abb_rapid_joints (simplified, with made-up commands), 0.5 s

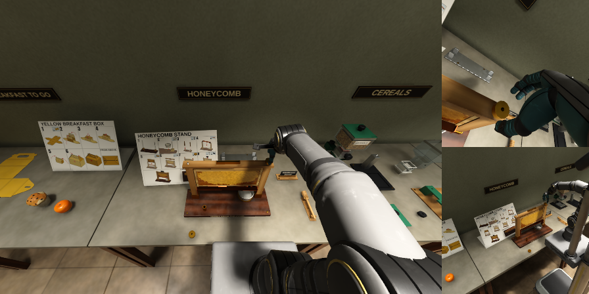R joints 4 -16 0 126 -12 35 19, 426 -35 326, -2 1 -100, 96 -28 -2, 49, tips 13 9 104, 20 71 105, 5 70 105. Torso joints 588. Base. Head 0 45. Camera 20 159 783, 71 0 -71, 0 -100 0
MoveAbsJ [4.4,-15.8,0.0,125.9,-11.7,35.1,19.4], v10, fine, tool0;
g_MoveTo 49.2;
Set_thumb [13.0,8.7,104.1];
Set_index [20.0,70.7,105.0];
Set_middle [5.0,70.4,105.4];
Set_torso [588.4];
Set_base [0.0,0.0,0.0];
Set_head [0.0,45.0];

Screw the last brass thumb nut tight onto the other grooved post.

MoveAbsJ [-19.3,-1.0,-41.0,111.2,38.9,62.5,-87.8], v400, fine, tool0;
g_MoveTo 49.5;
Set_thumb [13.1,8.4,104.2];
Set_index [20.0,70.9,105.0];
Set_middle [5.0,70.5,105.5];
Set_base [0.1,-0.1,0.0];
Set_head [-0.1,44.9];
